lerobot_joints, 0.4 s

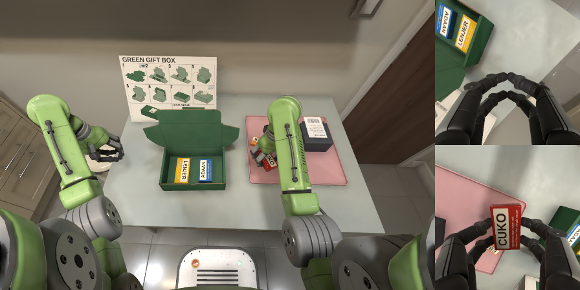R joints -3 -30 87 51 51 -137 -57, 461 -179 126, 0 -1 -100, -37 93 -1, 43, tips 18 -31 146, 18 28 146, -18 28 146, -18 -30 146. L joints 32 -19 89 38 70 -142 -32, 456 364 159, 8 -22 -97, -49 84 -23, 0, tips 19 6 146, 18 -7 146, -18 -7 146, -18 6 146. Torso joints 741. Base. Head 0 57. Camera 102 1 775, 54 0 -84, 0 -100 0
{"right_j1.pos": -2.9, "right_j2.pos": -29.7, "right_j3.pos": 86.7, "right_j4.pos": 50.7, "right_j5.pos": 51.3, "right_j6.pos": -136.9, "right_j7.pos": -57.5, "right_grip.pos": 34, "right_thumb_x.pos": 18.5, "right_thumb_y.pos": -30.8, "right_thumb_z.pos": 145.7, "right_index_x.pos": 18.4, "right_index_y.pos": 27.7, "right_index_z.pos": 145.8, "right_middle_x.pos": -18.4, "right_middle_y.pos": 27.9, "right_middle_z.pos": 146.0, "right_ring_x.pos": -18.4, "right_ring_y.pos": -30.3, "right_ring_z.pos": 146.2, "left_j1.pos": 31.8, "left_j2.pos": -19.0, "left_j3.pos": 89.1, "left_j4.pos": 37.9, "left_j5.pos": 69.6, "left_j6.pos": -142.4, "left_j7.pos": -31.6, "left_grip.pos": 0, "left_thumb_x.pos": 18.8, "left_thumb_y.pos": 5.5, "left_thumb_z.pos": 146.1, "left_index_x.pos": 18.4, "left_index_y.pos": -7.5, "left_index_z.pos": 146.3, "left_middle_x.pos": -18.4, "left_middle_y.pos": -6.8, "left_middle_z.pos": 145.9, "left_ring_x.pos": -18.4, "left_ring_y.pos": 6.2, "left_ring_z.pos": 145.8, "t1.pos": 741.5, "forward.pos": 0.0, "left.pos": 0.0, "turn_left.pos": 0.0, "pan.pos": 0.1, "tilt.pos": 57.3}

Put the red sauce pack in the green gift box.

{"right_j1.pos": -17.9, "right_j2.pos": -25.1, "right_j3.pos": 85.8, "right_j4.pos": 46.1, "right_j5.pos": 51.3, "right_j6.pos": -136.2, "right_j7.pos": -32.7, "right_grip.pos": 22, "right_thumb_x.pos": 18.5, "right_thumb_y.pos": -18.3, "right_thumb_z.pos": 142.7, "right_index_x.pos": 18.4, "right_index_y.pos": 7.3, "right_index_z.pos": 139.5, "right_middle_x.pos": -18.4, "right_middle_y.pos": 5.0, "right_middle_z.pos": 138.6, "right_ring_x.pos": -18.4, "right_ring_y.pos": -4.8, "right_ring_z.pos": 138.2, "left_j1.pos": 31.8, "left_j2.pos": -18.9, "left_j3.pos": 89.2, "left_j4.pos": 37.7, "left_j5.pos": 69.8, "left_j6.pos": -142.5, "left_j7.pos": -31.5, "left_grip.pos": 0, "left_thumb_x.pos": 18.8, "left_thumb_y.pos": 3.1, "left_thumb_z.pos": 145.1, "left_index_x.pos": 18.4, "left_index_y.pos": -3.5, "left_index_z.pos": 144.8, "left_middle_x.pos": -18.4, "left_middle_y.pos": -3.6, "left_middle_z.pos": 144.2, "left_ring_x.pos": -18.4, "left_ring_y.pos": 3.1, "left_ring_z.pos": 144.2, "t1.pos": 740.4, "forward.pos": -0.1, "left.pos": 0.1, "turn_left.pos": 0.0, "pan.pos": 0.1, "tilt.pos": 57.3}
